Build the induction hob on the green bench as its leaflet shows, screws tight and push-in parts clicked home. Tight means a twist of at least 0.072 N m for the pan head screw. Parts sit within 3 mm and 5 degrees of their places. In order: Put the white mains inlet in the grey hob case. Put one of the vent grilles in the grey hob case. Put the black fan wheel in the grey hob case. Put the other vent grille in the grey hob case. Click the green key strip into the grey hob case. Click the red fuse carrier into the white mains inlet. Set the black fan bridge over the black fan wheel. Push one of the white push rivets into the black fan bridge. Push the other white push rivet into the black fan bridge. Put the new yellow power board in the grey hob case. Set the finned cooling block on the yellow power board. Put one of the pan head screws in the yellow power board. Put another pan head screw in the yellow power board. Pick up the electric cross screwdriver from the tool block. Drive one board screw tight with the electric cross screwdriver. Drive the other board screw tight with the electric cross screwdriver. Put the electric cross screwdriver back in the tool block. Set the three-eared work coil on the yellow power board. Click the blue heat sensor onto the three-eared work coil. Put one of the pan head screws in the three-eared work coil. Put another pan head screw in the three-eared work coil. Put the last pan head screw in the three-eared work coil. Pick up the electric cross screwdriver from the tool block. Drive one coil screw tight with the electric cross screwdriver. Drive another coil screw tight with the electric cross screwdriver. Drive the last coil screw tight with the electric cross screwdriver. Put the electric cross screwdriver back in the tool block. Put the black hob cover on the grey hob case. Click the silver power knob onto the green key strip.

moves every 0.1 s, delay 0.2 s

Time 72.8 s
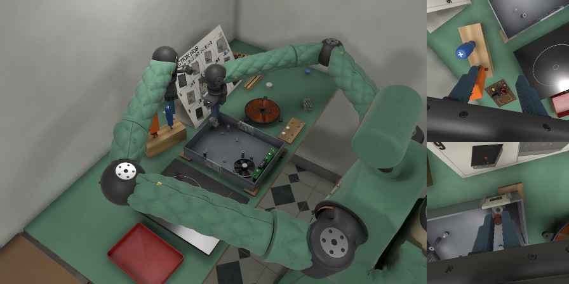C548 R501802559500600500556500583014e623743593 L452753524501600499536499407063e445701397

L465514509500482501500
L482520504500489501500
L496518501
L500512499501499500504
hold
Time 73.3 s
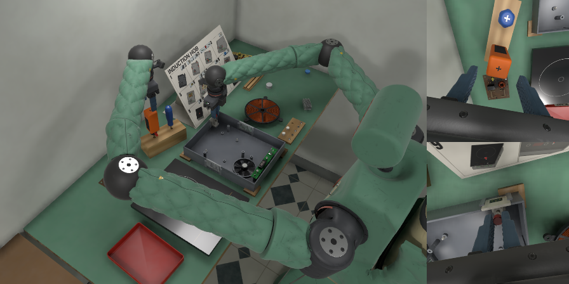C548 R501803559500600500555500583014e623743593 L436760528500600499561499421063e445704401

hold
hold
L501499499500500501497
hold
L500499499500500500500
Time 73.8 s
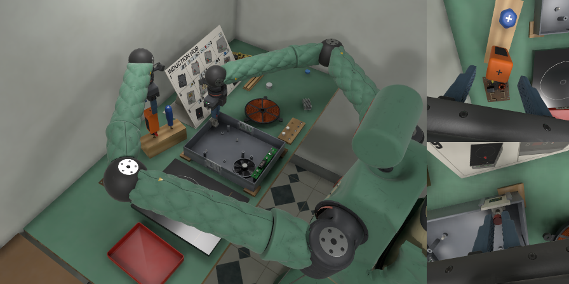C548 R501803559500600500556500583014e623743593 L437761528500600500562500421067e445705401

L500498499
hold
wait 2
R501500498
R501503498
R501504498
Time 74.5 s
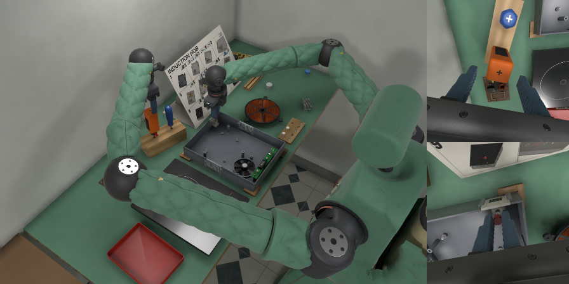C548 R501803559500600500556500583014e623743593 L437761528500600500562500421064e445705401

R501504499
R500503499
R500503499
R500503498
R501504499
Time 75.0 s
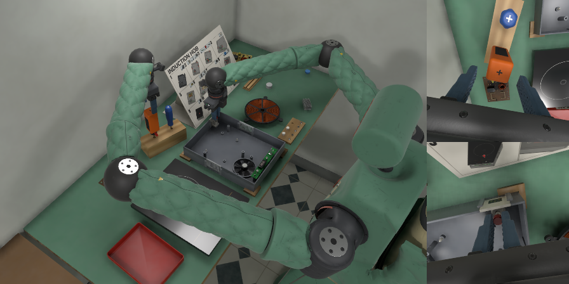C548 R501806559500600500556500583014e623745593 L437761528500600500562500421064e445705401

R500504499
R500504499
R500505499
R501505499
R501505499
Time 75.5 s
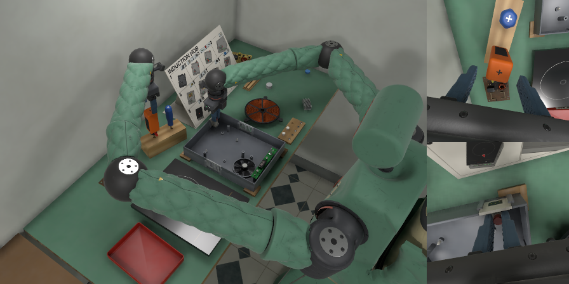C548 R501808559500600500556500583014e623746593 L437761528500600500562500421064e445705401

R501506499
R501507499
R501507499
hold
hold
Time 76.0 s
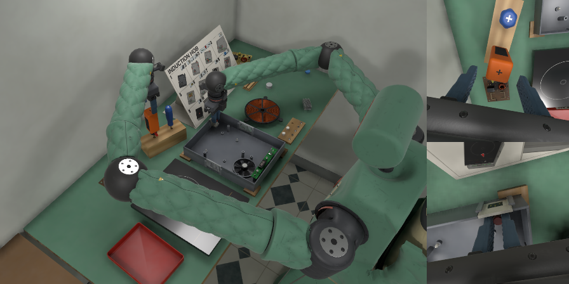C548 R501810559500600500556500583014e623747593 L437761528500600500562500421064e445705401

hold
R501502499
R501499499500500500514
R501498499500500500507
hold
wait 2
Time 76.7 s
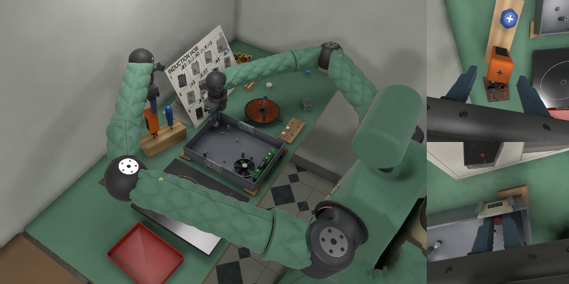C548 R501810559500600500556500583021e623747593 L436761529500600500562500421064e445705401

hold
hold
hold
R500487499
R501475500500500500504
R506465507
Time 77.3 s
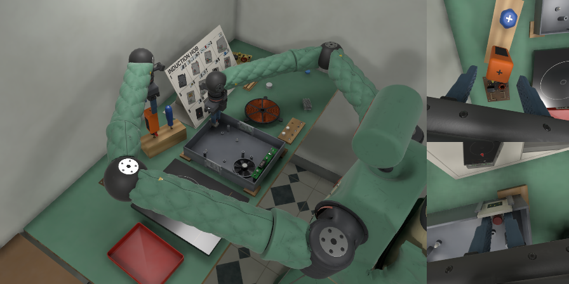C548 R501807559500600500556500583021e623746593 L437761529500600500562500421064e445705401

R514464517500500500503
R526469533e525487504 Le501507509
R534481545e536490505
R540488554500501500500e540495504
R541493555500501500505
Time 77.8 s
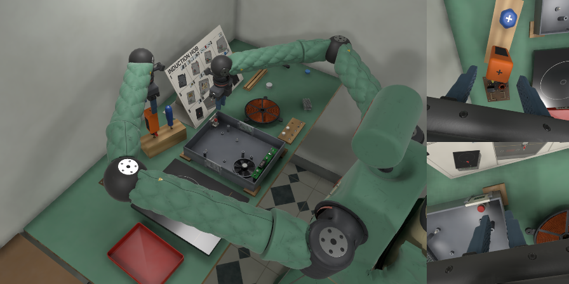C548 R510794571500600500556500583024e635739595 L437761528500600500562500421064e445705401

R541496553
R540498552501500500508
R539499552
R540500553501500499503e529501498
R541501554e525500498 L500499498
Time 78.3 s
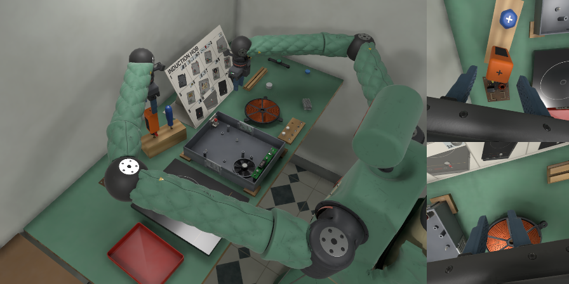C548 R533792603499600500556500583035e658739596 L437761528500600500562500421064e445705401

R540502553500501500503e523501497 Le502502509
R540502554
R541502554500500500503
R541504553501500500500
R540504553501500500503
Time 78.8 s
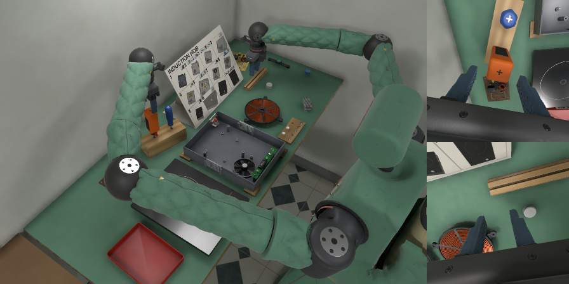C548 R551794629500600499557501582041e674739594 L437761528500600500562500421064e445705401

R539504553
R540506552e502501500
R540508552501501500500
R540509552501501500504
R538514550
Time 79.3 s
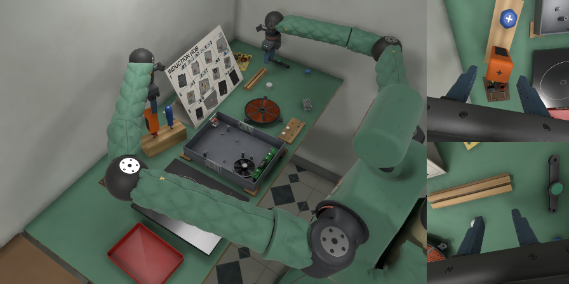C548 R571798657500600499557501582044e682740592 L437761528500600500562500421064e445705401

R534519546
R524523532
R513523516
R504518504
R501510500
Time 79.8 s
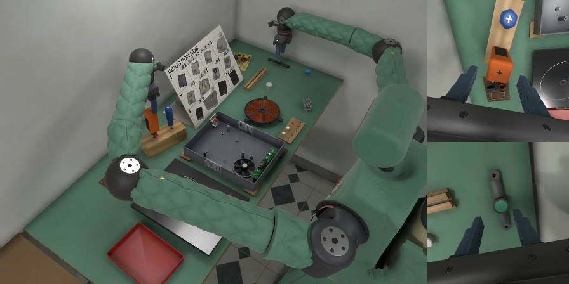C548 R586809677500600499557501582048e681743592 L437761529500600500562500421064e445705401

R500504499
R500500498
hold
hold
R498503499
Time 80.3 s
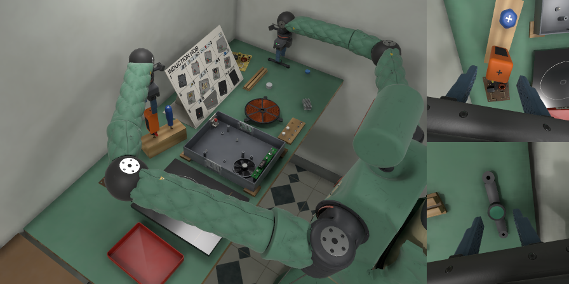C548 R586812677500600500557500582048e681744592 L437761528500600500562500421064e445705401

R497507499
R498509499
R500508499
R500507499e485503504
R500505498
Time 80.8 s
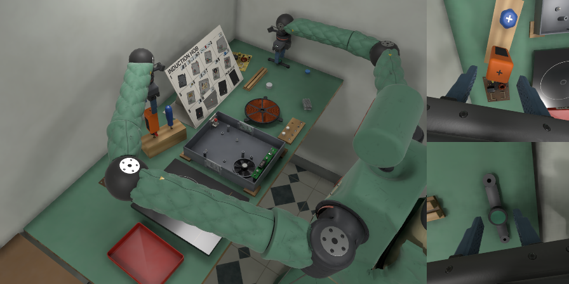C548 R585817678500600500557500582048e680746592 L437761529500600500562500421064e445705401

R500501498
hold
R500498499
R500498499500500500460
R500498499500500500460
R500497499500500500460
R500497498500500500460
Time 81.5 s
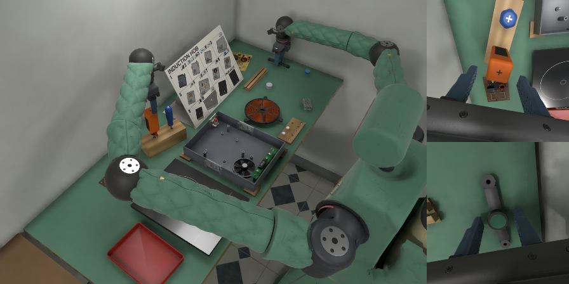C548 R585819678500600500557500582048e680745593 L437761528500600500562500421064e445705401

R500497498500500500490
R500498498500500500490
R500498499500500500490
hold
hold
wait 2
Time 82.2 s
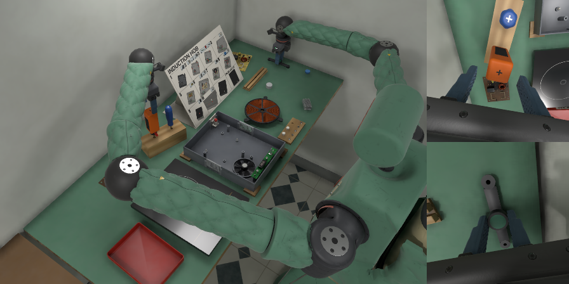C548 R585819678500600500557500582031e679745593 L437761528500600500562500421064e445705401

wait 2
R499486495501499500500
R497475490501497500500
R492469473500495500500
R486472455499492500500
R482476442500490500500
R480481438500488500500
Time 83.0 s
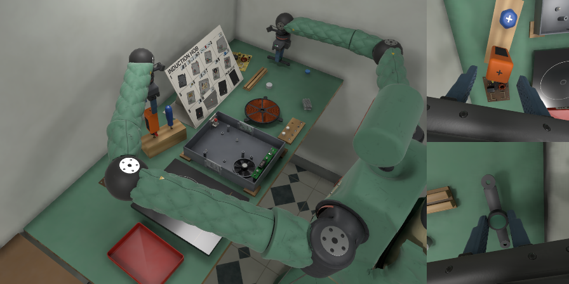C548 R582809668500600500551500586031e685742591 L437761528500600500562500421064e445705400

R480485436499486500500
R479487434499485500500e501496500
R480488435499484500500
R480488434499483500500
R480489434499482500500
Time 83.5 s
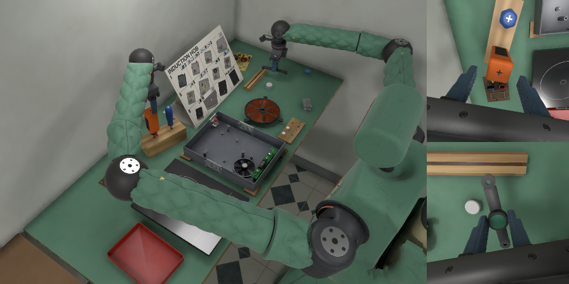C548 R572801635500600501529499596031e691740590 L437761528500600500562500421064e445705401

R479491435499482499500
R478491434499481499500
R478491433499480500500e481500506
R480491434499480500500e480499506
R480491435499480500500e475499507 Le502502509
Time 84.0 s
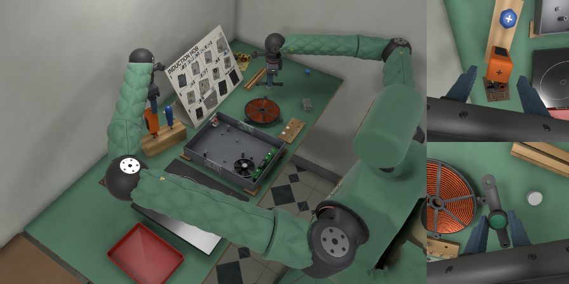C548 R562797602500600501496499600031e688740590 L437761528500600500562500421064e445705401

R479492434499480500500e470500508
R479493435500480500500e466502508
R479492435500480500500e463501509 Le500509509
R479493433499480500500e459502508
R480494435499482500500e456502507
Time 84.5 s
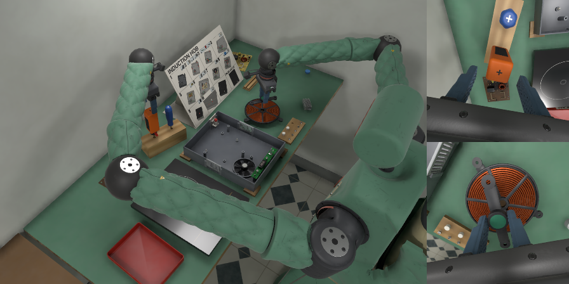C548 R552793569500600501461499592031e676739594 L437761529500600500562500421064e445704401

R479493434500482500500e452500507
R479495435500483500500e447501505
R479496434499483500500e443503503
R479497434499484500500e438503500
R480500435500485500500e438505498
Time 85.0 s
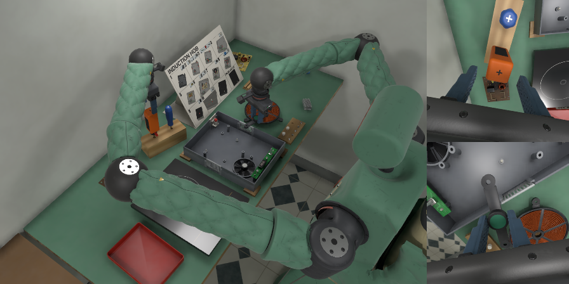C548 R541791536500600500434500575031e652738596 L437761528500600500562500421064e445705401

R480503434500487500500e433506494
R480505437500489500500e435505492
R483517444499490500500
R487523459499493500500
R494528477500496500500
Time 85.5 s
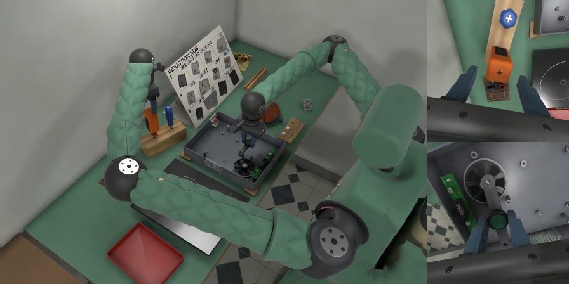C548 R532795504500600500419500559031e620741593 L437762528500600500562500421064e445706401

R499528491500498501500
R501520499
R501512500
R501504500
R500501499
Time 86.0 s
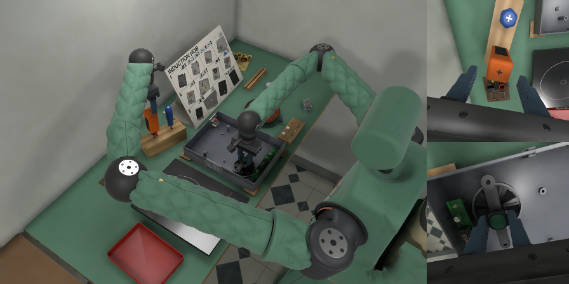C548 R530807499500600500417500556031e614748591 L437761528500600500562500421064e445706401

hold
hold
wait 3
R502499500
hold
hold
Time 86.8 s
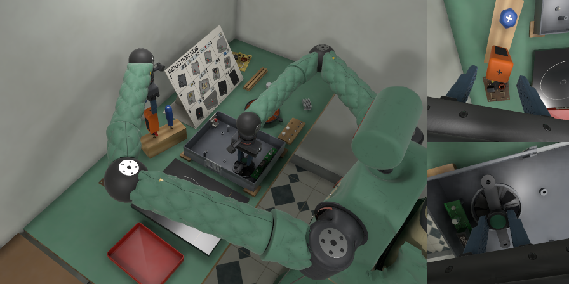C548 R530808499500600500417500556031e615748591 L437761528500600500562500421064e445706401

hold
R501500498
R501502498
R501503498
R501504498
R501504499
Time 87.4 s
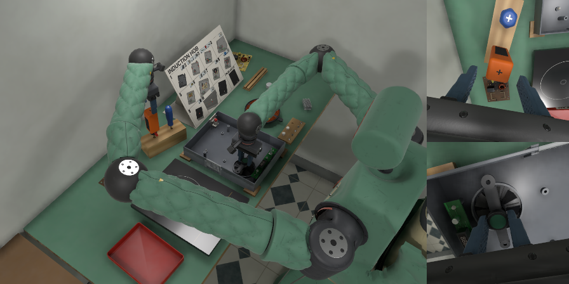C548 R530809499500600500417500556031e615749591 L437761528500600500562500421064e445706401

R501504499
R501504499500501500500
R500504499
R500503499
hold
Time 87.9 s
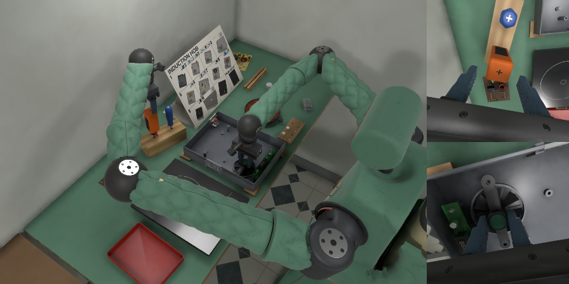C548 R531811498500600500417500556031e615751591 L437761528500600500562500421064e445706401

hold
R501501500
R501499500500500500515
R500499499500500500509
hold
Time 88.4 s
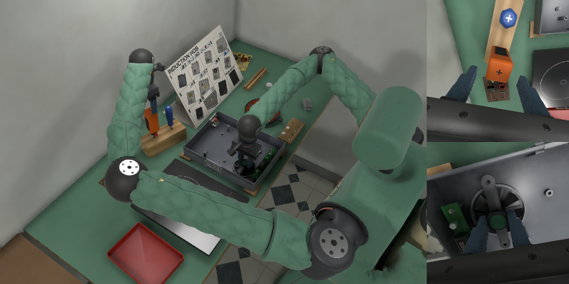C548 R531811498500600500417500556031e615751591 L437761528500600500562500421064e445706401

hold
R501498499
hold
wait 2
R501488499e499492500
R501477500
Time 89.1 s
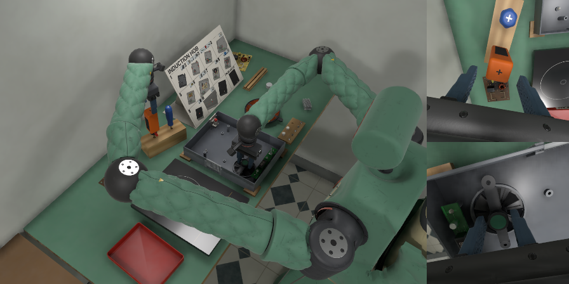C548 R531811498500600500417500556040e615751591 L437761528500600500562500421064e445706401

R503465502
R508463506500500500503
R519464519
R531473532500500500493
R540484541e566492509
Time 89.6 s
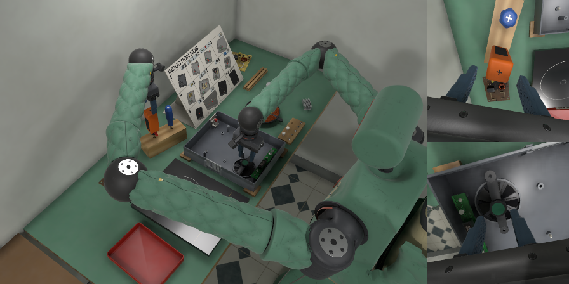C548 R532798500500600500417500556043e621742593 L436761528500600500562500421064e445705401

R543492544500500499491e572495507
R545498545e576500503
R544502543e573504498
R543503544e574502494
R542505544501500500495e572502490
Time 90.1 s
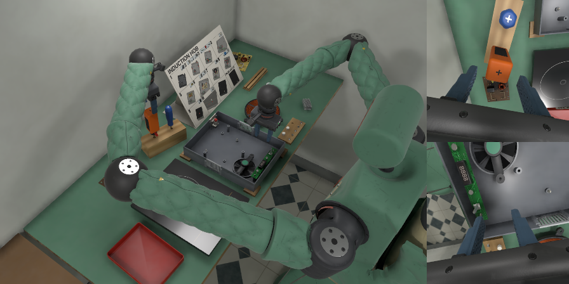C548 R555792525500600499417500556034e659739596 L437761528500600500562500421064e445705401

R543508545e570504485
R542512542e565504483
R539519539
R532526533
R519527520
